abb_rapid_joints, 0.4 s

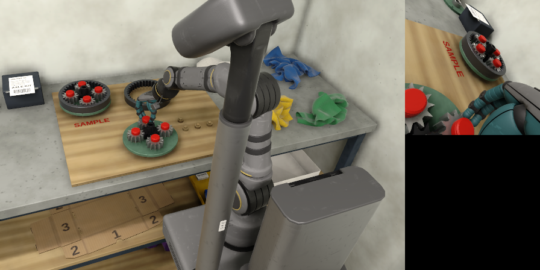R joints -11 3 3 115 19 27 -29, 475 147 75, 0 0 -100, 88 48 0, 26, tips 13 20 104, 19 59 105, 6 59 105. Torso joints 447. Base. Camera -464 419 814, 69 -35 -63, -38 -92 10
MoveAbsJ [-11.1,3.3,3.2,114.5,19.1,27.5,-28.8], vmax, fine, tool0;
g_MoveTo 26.4;
Set_thumb [12.8,19.9,104.3];
Set_index [19.5,59.1,105.0];
Set_middle [5.6,58.7,105.1];
Set_torso [447.5];
Set_base [0.0,0.0,0.0];

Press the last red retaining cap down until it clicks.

MoveAbsJ [-11.4,2.8,3.2,113.0,17.8,29.3,-27.1], vmax, fine, tool0;
g_MoveTo 25.8;
Set_thumb [12.7,22.1,104.3];
Set_index [19.9,58.6,105.1];
Set_middle [5.6,57.0,105.2];
Set_base [-0.1,0.0,0.0];
